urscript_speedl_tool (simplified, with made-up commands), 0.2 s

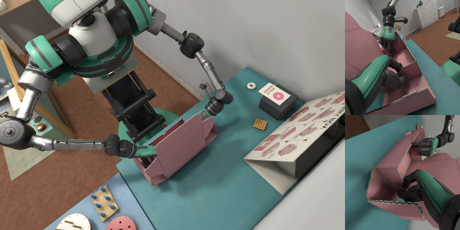R -213 843 318, 28 80 -52, 80 10 59, 2, tips 15 39 124, 23 56 125, 7 56 125, -10 43 56, -22 42 51. L -63 856 492, -35 94 -3, 74 29 60, 0, tips 17 -41 123, 27 -52 126, 8 -52 125, -10 -43 56, -21 -42 50. Camera 1633, -14 82 56, 98 17 0

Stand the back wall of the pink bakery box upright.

right: speedl(in_tool([-0.045, -0.020, -0.151, -0.07, -0.02, -0.05]), a=5)
right: rq_move(217)
right: set_thumb([0.000, -0.041, 0.001])
right: set_index([0.000, 0.045, 0.002])
right: set_middle([0.001, 0.044, 0.003])
right: set_ring([0.001, -0.007, 0.016])
right: set_little([-0.004, -0.001, 0.012])
left: speedl(in_tool([0.000, 0.000, 0.000, 0.00, 0.00, 0.00]), a=5)
left: rq_move(255)
left: set_thumb([0.000, 0.000, 0.000])
left: set_index([0.000, 0.000, 0.000])
left: set_middle([0.000, 0.000, 0.000])
left: set_ring([0.000, 0.000, 0.000])
left: set_little([0.000, 0.000, 0.000])
